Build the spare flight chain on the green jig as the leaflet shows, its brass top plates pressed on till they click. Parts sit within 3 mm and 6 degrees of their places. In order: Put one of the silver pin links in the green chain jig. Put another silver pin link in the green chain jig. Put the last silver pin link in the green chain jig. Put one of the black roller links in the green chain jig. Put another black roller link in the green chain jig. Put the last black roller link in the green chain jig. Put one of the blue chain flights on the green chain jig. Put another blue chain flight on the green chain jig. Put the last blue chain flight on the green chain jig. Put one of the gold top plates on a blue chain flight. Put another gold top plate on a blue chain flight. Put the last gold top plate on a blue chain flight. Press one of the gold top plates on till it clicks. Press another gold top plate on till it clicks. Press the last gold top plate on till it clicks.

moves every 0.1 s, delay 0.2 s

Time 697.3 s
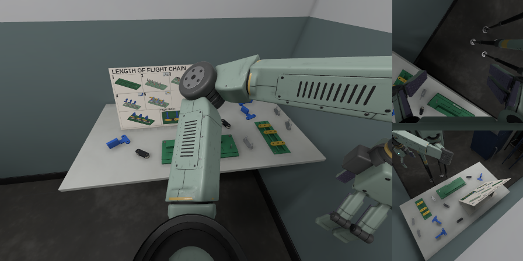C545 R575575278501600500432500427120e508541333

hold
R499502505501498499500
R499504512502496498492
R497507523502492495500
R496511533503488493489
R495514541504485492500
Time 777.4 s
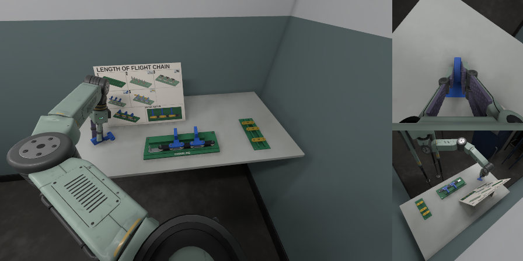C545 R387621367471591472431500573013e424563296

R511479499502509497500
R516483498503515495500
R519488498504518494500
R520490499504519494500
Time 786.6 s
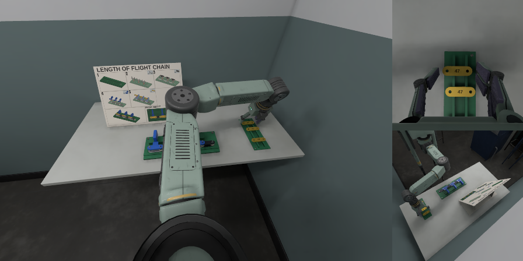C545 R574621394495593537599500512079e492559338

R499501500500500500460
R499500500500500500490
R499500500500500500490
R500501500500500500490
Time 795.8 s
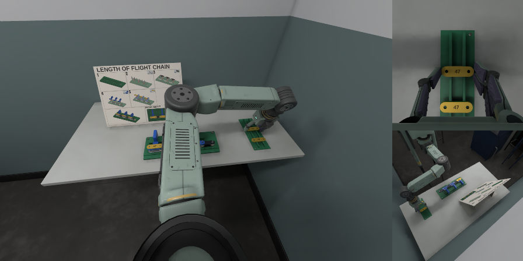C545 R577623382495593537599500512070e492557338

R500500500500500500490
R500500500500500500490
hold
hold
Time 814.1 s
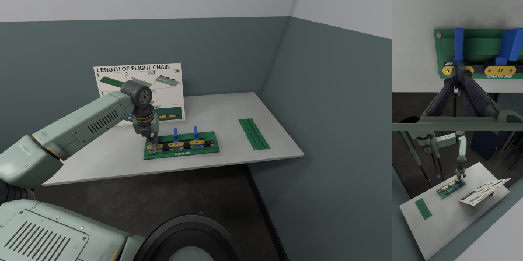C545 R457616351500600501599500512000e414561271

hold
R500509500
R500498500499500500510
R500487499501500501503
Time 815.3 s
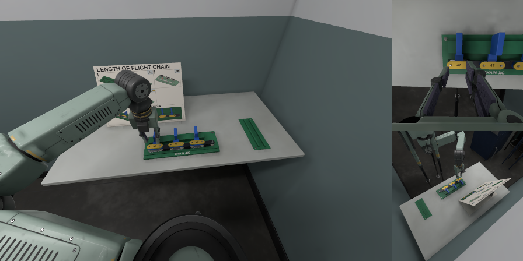C545 R457605349495599512599504512036e414556265

R500490498507500503520
R500490498507500503500
R500490499507500503520
R500491498506500503500
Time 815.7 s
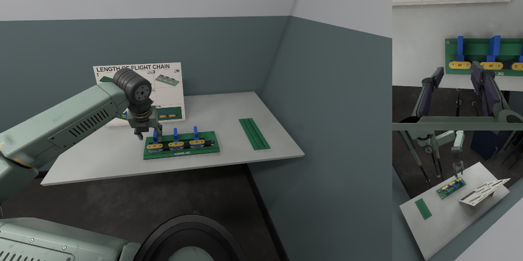C545 R457601348491597521599507513060e414554261

R500491498506500503518
R500491498506500503500
R500492499506500502500
R500495499
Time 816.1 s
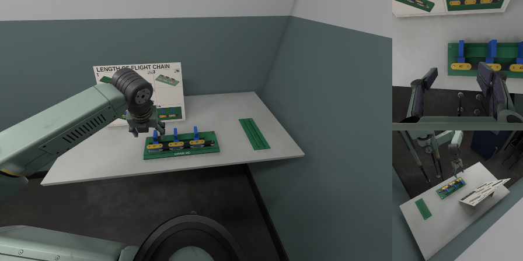C545 R457596348486594531599510514089e414553257

hold
R500500500
hold
hold
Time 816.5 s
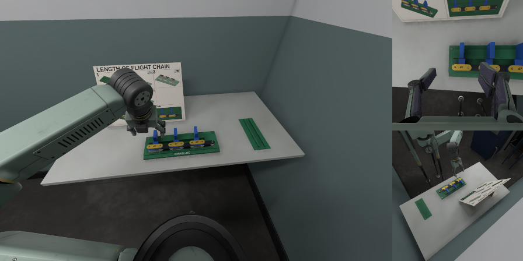C545 R457594347485592535598511514091e414553254

hold
hold
hold
hold
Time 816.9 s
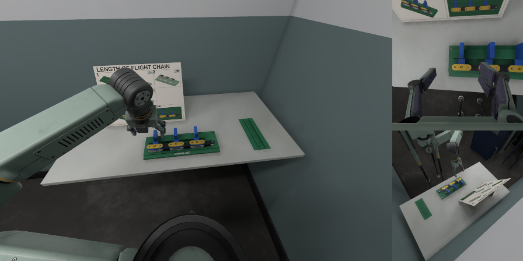C545 R457594347485592535598511514091e414553254

hold
hold
hold
hold
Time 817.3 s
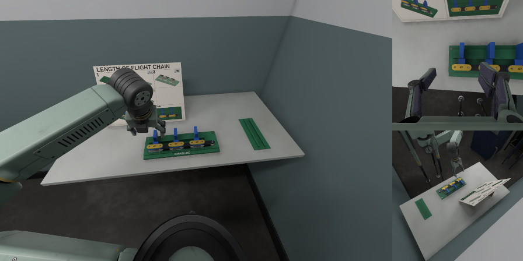C545 R457594347485592535598511514091e414553254

done
